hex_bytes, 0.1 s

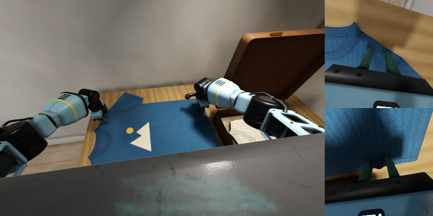R 256 650 502, 20 98 3, -15 0 99, 35. L -357 652 419, 0 100 1, -14 -1 99, 35. Base. Head -8 52. Camera 1426, 0 79 62, 100 0 0

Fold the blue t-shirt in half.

7FC8008007F6806803B728008008008097FE800B76800800800800800
